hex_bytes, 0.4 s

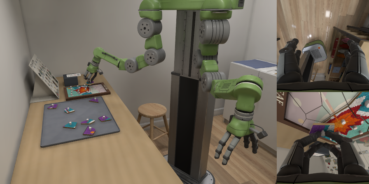R -396 517 1597, -44 87 23, -46 1 -89, 8, tips 18 -11 147, 18 13 147, -18 8 145, -18 -7 145. L 355 504 654, 0 100 0, -91 0 -41, 126, tips 18 74 147, 18 -74 147, -18 -74 147, -18 74 147. Base. Camera 601, 0 37 93, 100 1 0

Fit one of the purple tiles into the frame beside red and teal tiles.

7B765396894B808A27FFF8008008008008008008008008008008008007FC8017FE800800800000800800800800800800800800800800800800800800800
